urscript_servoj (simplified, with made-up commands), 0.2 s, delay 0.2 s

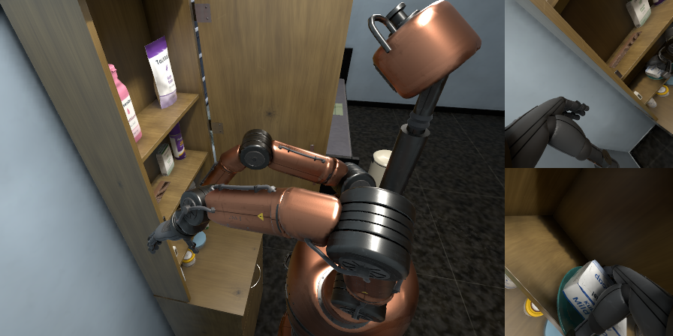R joints -17 66 -26 84 11 -4 -4, 632 -118 234, 2 0 -100, 100 0 2, 81, tips 13 -22 98, 17 99 99, 3 97 102, -11 95 100. L joints -10 5 1 115 -45 33 37, 467 171 551, 0 0 -100, -100 0 0, 81, tips 13 10 103, 18 -89 104, 3 -89 105, -11 -90 102. Torso joints 252. Camera 182 516 1120, 19 -75 -63, -98 -22 -3
right: servoj([-0.2978, 1.1596, -0.4467, 1.4739, 0.1839, -0.0747, -0.0681])
right: rq_move(0)
right: set_thumb([0.013, -0.022, 0.098])
right: set_index([0.017, 0.099, 0.099])
right: set_middle([0.003, 0.097, 0.102])
right: set_ring([-0.011, 0.095, 0.100])
left: servoj([-0.1680, 0.0806, 0.0182, 2.0121, -0.7869, 0.5691, 0.6413])
left: rq_move(0)
left: set_thumb([0.013, 0.010, 0.103])
left: set_index([0.018, -0.089, 0.104])
left: set_middle([0.003, -0.089, 0.105])
left: set_ring([-0.011, -0.090, 0.102])
set_torso([0.252])

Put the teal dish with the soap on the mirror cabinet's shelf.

right: servoj([-0.2980, 1.1654, -0.4486, 1.4712, 0.1849, -0.0687, -0.0677])
right: set_thumb([0.012, -0.033, 0.085])
right: set_index([0.017, 0.114, 0.085])
right: set_middle([0.003, 0.112, 0.090])
right: set_ring([-0.010, 0.111, 0.087])
